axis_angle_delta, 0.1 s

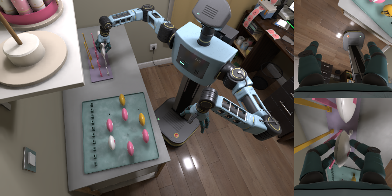R 313 -615 196, 23 -12 -97, -85 46 -26, 28, tips 19 -23 130, 19 22 130, -19 23 131, -19 -23 131. L 345 222 320, 0 0 -100, 0 -100 0, 112, tips 19 66 131, 19 -66 131, -19 -66 131, -19 66 131. Base. Camera 802 298 1157, -38 -35 -86, -71 70 3

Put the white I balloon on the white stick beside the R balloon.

right position: -0.4 -0.1 -0.5; rotation: 0.39 0.84 -0.39 0.1; gripper: 1.3; thumb: 0.0 0.5 -0.1; index: 0.0 -0.9 -0.3; middle: 0.0 -1.0 -0.3; ring: 0.0 1.0 -0.3
left position: 0.0 0.0 0.0
base: 0.0 0.0 0.0
